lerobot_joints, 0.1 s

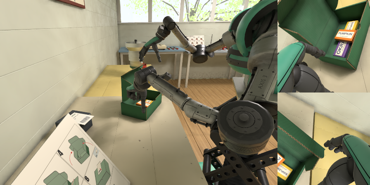R joints 54 24 -39 110 30 -105 43, 513 -87 280, -3 -1 -100, 100 4 -3, 96, tips 15 -12 123, 21 106 124, 4 107 125, -13 107 122, -28 104 102. L joints 17 50 -22 113 65 -58 -17, 464 182 125, 7 -10 -99, -68 72 -12, 96, tips 16 10 124, 24 -99 126, 7 -103 126, -10 -40 66, -22 -39 60. Torso joints 306. Base. Camera 184 785 470, 39 -83 -40, -91 -42 -1
{"right_j1.pos": 54.3, "right_j2.pos": 24.1, "right_j3.pos": -39.3, "right_j4.pos": 110.1, "right_j5.pos": 30.0, "right_j6.pos": -104.6, "right_j7.pos": 43.3, "right_grip.pos": 100, "right_thumb_x.pos": 15.3, "right_thumb_y.pos": -11.8, "right_thumb_z.pos": 123.1, "right_index_x.pos": 20.9, "right_index_y.pos": 105.7, "right_index_z.pos": 124.2, "right_middle_x.pos": 4.4, "right_middle_y.pos": 107.0, "right_middle_z.pos": 125.1, "right_ring_x.pos": -12.5, "right_ring_y.pos": 106.7, "right_ring_z.pos": 121.6, "right_little_x.pos": -27.7, "right_little_y.pos": 104.4, "right_little_z.pos": 102.2, "left_j1.pos": 16.9, "left_j2.pos": 50.3, "left_j3.pos": -21.8, "left_j4.pos": 113.1, "left_j5.pos": 65.2, "left_j6.pos": -58.2, "left_j7.pos": -17.0, "left_grip.pos": 100, "left_thumb_x.pos": 15.5, "left_thumb_y.pos": 9.6, "left_thumb_z.pos": 123.9, "left_index_x.pos": 23.6, "left_index_y.pos": -99.0, "left_index_z.pos": 126.4, "left_middle_x.pos": 6.6, "left_middle_y.pos": -103.4, "left_middle_z.pos": 125.6, "left_ring_x.pos": -9.8, "left_ring_y.pos": -40.2, "left_ring_z.pos": 65.9, "left_little_x.pos": -21.7, "left_little_y.pos": -39.5, "left_little_z.pos": 59.8, "t1.pos": 305.8, "forward.pos": 0.0, "left.pos": 0.0, "turn_left.pos": 0.0}

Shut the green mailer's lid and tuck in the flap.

{"right_j1.pos": 57.1, "right_j2.pos": 18.7, "right_j3.pos": -42.6, "right_j4.pos": 104.1, "right_j5.pos": 26.4, "right_j6.pos": -103.7, "right_j7.pos": 45.4, "right_grip.pos": 100, "right_thumb_x.pos": 15.2, "right_thumb_y.pos": -11.8, "right_thumb_z.pos": 123.1, "right_index_x.pos": 20.8, "right_index_y.pos": 105.8, "right_index_z.pos": 124.3, "right_middle_x.pos": 4.3, "right_middle_y.pos": 106.9, "right_middle_z.pos": 125.1, "right_ring_x.pos": -12.5, "right_ring_y.pos": 106.6, "right_ring_z.pos": 121.6, "right_little_x.pos": -27.7, "right_little_y.pos": 104.5, "right_little_z.pos": 102.3, "left_j1.pos": 18.5, "left_j2.pos": 49.3, "left_j3.pos": -21.5, "left_j4.pos": 105.9, "left_j5.pos": 78.3, "left_j6.pos": -58.0, "left_j7.pos": -34.8, "left_grip.pos": 100, "left_thumb_x.pos": 15.6, "left_thumb_y.pos": 10.0, "left_thumb_z.pos": 124.3, "left_index_x.pos": 23.9, "left_index_y.pos": -103.3, "left_index_z.pos": 124.8, "left_middle_x.pos": 6.6, "left_middle_y.pos": -103.2, "left_middle_z.pos": 125.6, "left_ring_x.pos": -9.9, "left_ring_y.pos": -40.2, "left_ring_z.pos": 65.7, "left_little_x.pos": -21.5, "left_little_y.pos": -39.5, "left_little_z.pos": 60.0, "t1.pos": 305.8, "forward.pos": -0.1, "left.pos": 0.0, "turn_left.pos": 0.0}
